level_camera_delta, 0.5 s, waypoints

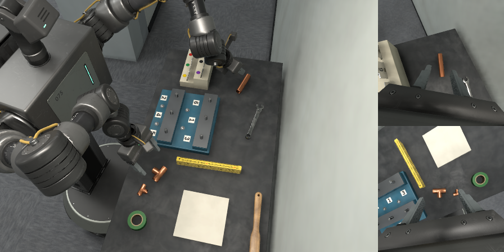R -165 923 450, 30 95 -11, -44 3 -90, 81. L 145 948 848, 44 81 38, 68 -3 -73, 47. Base. Camera 1083, -3 85 53, 100 4 0

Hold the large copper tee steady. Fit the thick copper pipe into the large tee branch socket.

R512557520506519515500 L516532493492467510500 B500500500
